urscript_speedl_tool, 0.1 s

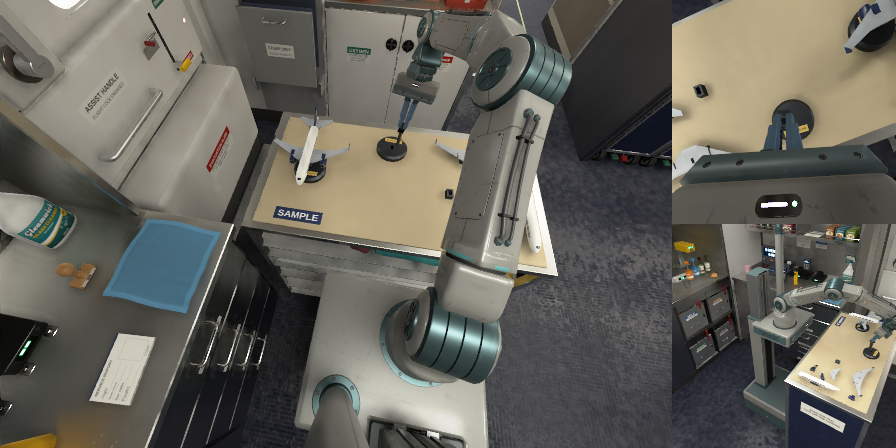R 196 560 617, -18 91 -37, -89 1 46, 5. Base. Camera 689, 0 89 46, 100 0 0

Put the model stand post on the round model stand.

speedl(in_tool([-0.025, 0.028, 0.004, 0.20, 0.00, -0.41]), a=5)
rq_move(254)
set_base([0.000, 0.000, 0.00])
